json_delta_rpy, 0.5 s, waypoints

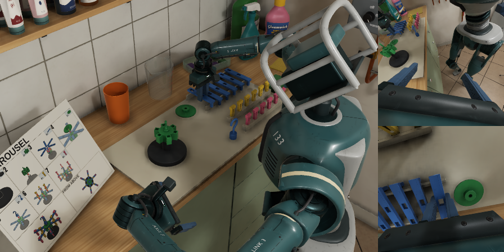R 433 -504 57, 0 -1 -100, 49 87 -1, 21. L 348 173 185, -37 -71 -59, -65 66 -38, 110. Base. Camera 138 927 1091, 19 -75 -63, -97 -24 0

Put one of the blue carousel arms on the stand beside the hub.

{"right": {"position": {"x": 33.4, "y": 72.4, "z": 113.2}, "rotation": {"roll": 0.2, "pitch": 0.1, "yaw": 7.0}, "grip": 0.00}, "left": {"position": {"x": -0.2, "y": 0.2, "z": -0.1}}}
